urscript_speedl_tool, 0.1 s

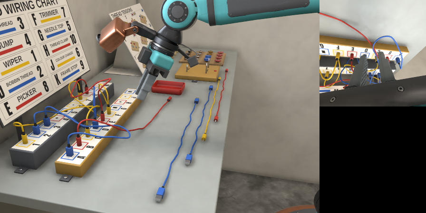R -47 306 765, -43 90 -9, 21 1 -98, 22. Base. Camera 455, 0 41 91, 100 0 0

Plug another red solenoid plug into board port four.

speedl(in_tool([0.127, -0.169, -0.045, -0.25, 0.84, -0.81]), a=5)
rq_move(205)
set_base([0.000, 0.000, 0.00])
